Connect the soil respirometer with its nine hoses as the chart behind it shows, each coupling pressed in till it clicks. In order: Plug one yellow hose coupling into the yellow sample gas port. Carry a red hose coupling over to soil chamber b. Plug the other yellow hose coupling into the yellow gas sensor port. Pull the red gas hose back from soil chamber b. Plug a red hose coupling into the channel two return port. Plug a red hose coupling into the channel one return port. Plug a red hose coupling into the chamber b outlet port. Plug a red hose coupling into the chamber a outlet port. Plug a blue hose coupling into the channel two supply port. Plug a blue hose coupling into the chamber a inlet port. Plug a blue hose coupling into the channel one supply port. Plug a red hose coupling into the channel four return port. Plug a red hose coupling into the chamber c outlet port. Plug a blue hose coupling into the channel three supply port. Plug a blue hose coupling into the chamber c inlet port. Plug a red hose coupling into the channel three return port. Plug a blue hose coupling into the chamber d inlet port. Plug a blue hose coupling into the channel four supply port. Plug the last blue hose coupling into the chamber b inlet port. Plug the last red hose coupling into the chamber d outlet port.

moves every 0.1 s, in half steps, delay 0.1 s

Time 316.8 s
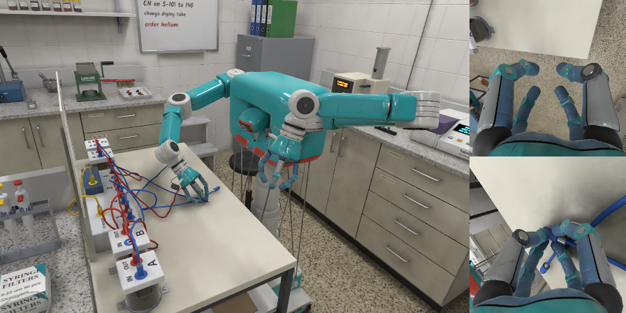C526 R476659483562577482469545584007t500495622i516500622m500515622r494500623e445596562 L529603420474595485524521595034t500524623i523500623m500476623r477500623e616554431

R502468502t500512493i483500491r519500488
R502478502t500512492i482500490m500483490r520500486
Rt500513492i481500490m500482490r521500486
Rt500513491i480500488m500481489r522500484
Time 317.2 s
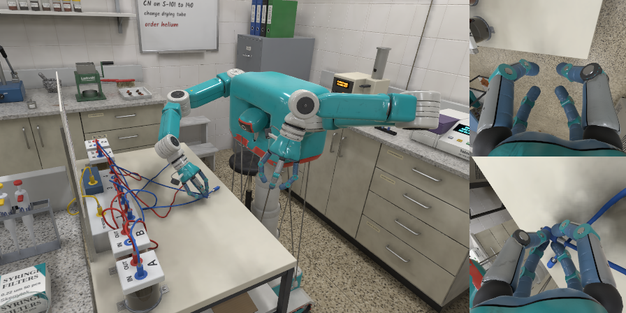C526 R476654483562577481469545583006t500495622i515500622m500515621r494500623e444594563 L529603420474595485524521595034t500524623i523500623m500476623r477500623e616554431

Rt500514490i479500487m500480488r523500483
Rt500515490i478500487m500479487r524500482
Rt500515490i477500486m500478487r525500481
Rt500516489i476500485m500477486r526500480
Rt500516488i475500483m500476484r527500478
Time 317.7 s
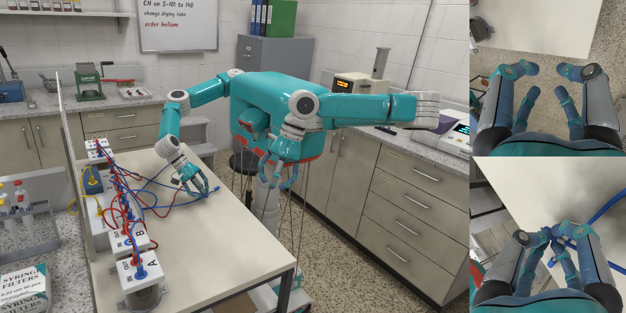C526 R476654483562577481469545583005t500496621i515500622m500514621r494500623e444594563 L529603420474595485524521595034t500524623i523500623m500476623r477500623e616554431

R500496502t500517488i474500483m500475484r528500478
R500486502t500518487i474500482m500474482r529500476
R500472502i473500481r530500475
R501454506498498502500t500518486i472500480m500472481r531500474
R497438512497498504500t500519485i471500479m500472479r532500472
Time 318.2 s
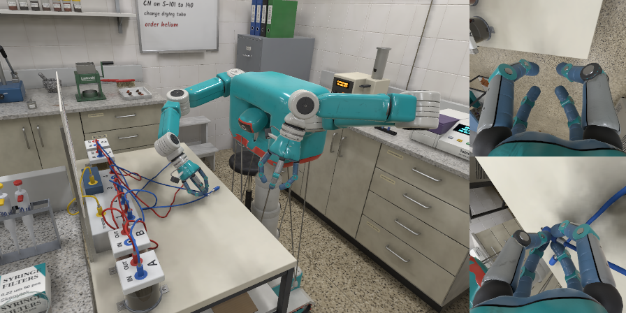C526 R476650484561577481469545583004t500497621i515500621m500514621r494500623e442591564 L529603420474595485524521595034t500524623i523500623m500476623r477500623e616554431

R490432531493496509500t500520484i470500478m500471478r532500471
R484436554490494515500i470500477m500470477r533500470e456436554
R477442577487490524500t500521483i469500476m500469476r534500468
R473450594485486528500i468500475m500468475r535500467
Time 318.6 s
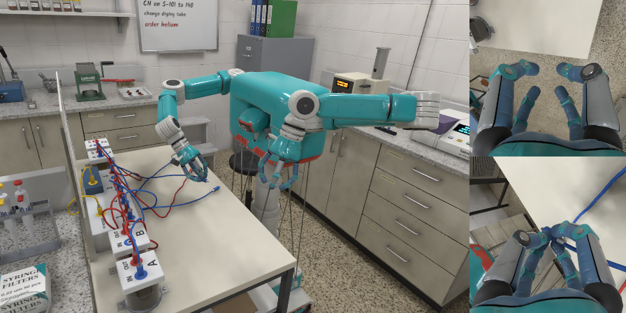C526 R474637492555581479461547579004t500497621i514500621m500514621r494500622e434578575 L529603420474595485524521595034t500524623i523500623m500476623r477500623e616554431

R467452609484484530500t500522482i468500474m500467474r535500466
R464452619484484530500t500522481i467500473m500466473r536500465
R463452625486484530500t500523480i466500471m500466471r536500463
R464454621488484532500m500465470r537500462e495438624
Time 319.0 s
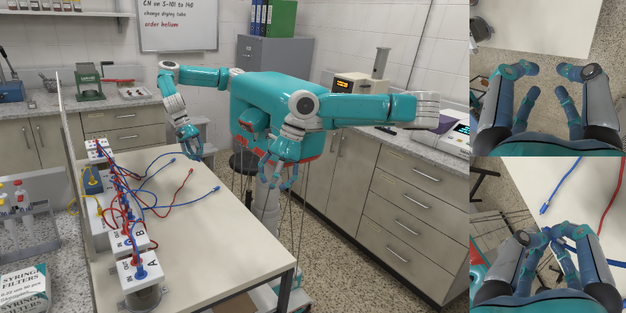C526 R466627516538589473443545568003t500498620i514500621m500514621r494500622e427564601 L529603420474595485524521595034t500524623i523500623m500476623r477500623e616554431

R467458611488484532500t500524479i465500470m500464469r538500461e507444620
R468462597488482532500t500524478i464500468m500464467r538500459
R462468581490482533500t500525477i464500467m500463466r538500458
R454474566492484533500t500525476i463500466m500463465r539500456
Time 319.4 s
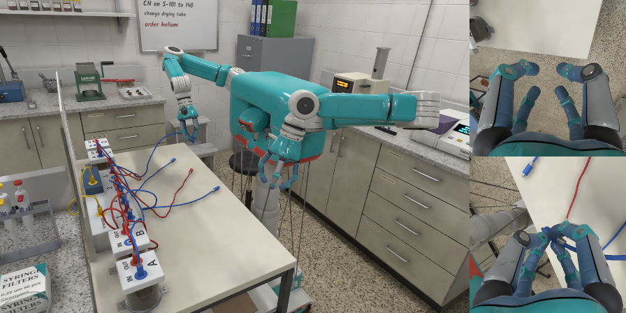C526 R459619538519593468425534557003t500498620i514500621m500514621r494500622e430554625 L529603420474595485524521595034t500524623i523500623m500476623r477500623e616553431

R440480552492484533500t500522482i468500474m500467473r535500466
R428484539492482533500
R416488524492482535500
R405494512494484535500
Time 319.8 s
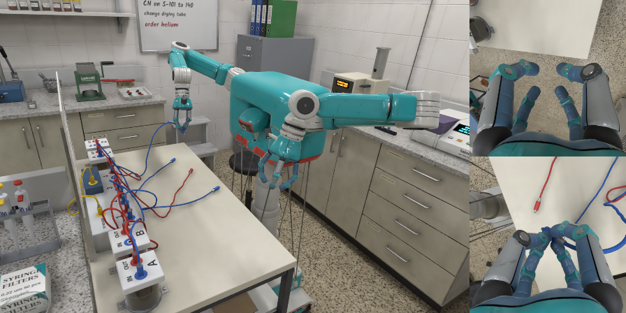C526 R445615549499593464412517545003t500498620i514500621m500515621r494500622e435553639 L529603420474595485524521595034t500524623i523500623m500476623r477500623e616553431

R390496505496486535500e507504521
R375496503496484535500e504508516
R369496502494484535500t500523480i466501471m499465470r537500462e501510510
R366498504496486537500t500521482i468501474m499467473r535500466
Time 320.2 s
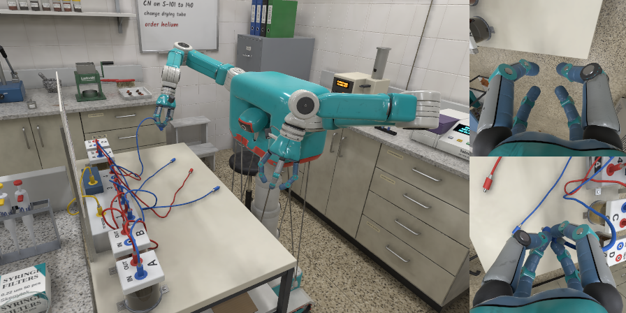C526 R419615550480590460406494534003t500498620i514500621m500515621r494500622e436555643 L529603420474595485524521595034t500524623i523500623m500476623r477500623e616553431

R367496502498486536500t500524478i464501468m499463467r538500459
R369496502498486536500t500527474i462501462m499461461r540500452
R369496502498486536500t500529470i460501456m499459455r542500445
R373500501500488536500r542500446e487516479
